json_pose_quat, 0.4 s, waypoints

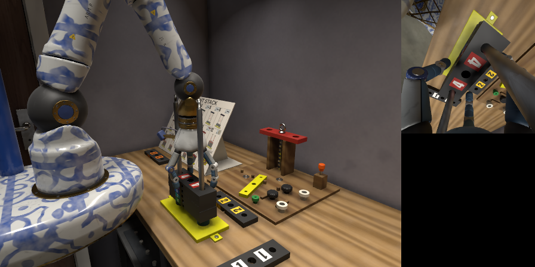R 343 -53 114, -2 1 -100, 100 3 -2, 101, tips 0 -46 148, 57 33 151, -53 34 147. Base. Camera 21 -615 431, 52 81 -28, 84 -54 -3
{"arm": {"position": [0.343, -0.053, 0.114], "rotation": [0.009, -0.696, -0.718, 0.003], "gripper": 0.101, "thumb": [0.000, -0.046, 0.148], "index": [0.057, 0.033, 0.151], "middle": [-0.053, 0.034, 0.147]}, "base": [0.000, 0.000, 0.000]}

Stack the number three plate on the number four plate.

{"arm": {"position": [0.343, -0.053, 0.111], "rotation": [0.010, -0.696, -0.718, 0.004], "gripper": 0.113, "thumb": [0.000, -0.038, 0.147], "index": [0.073, 0.042, 0.146], "middle": [-0.063, 0.037, 0.147]}}
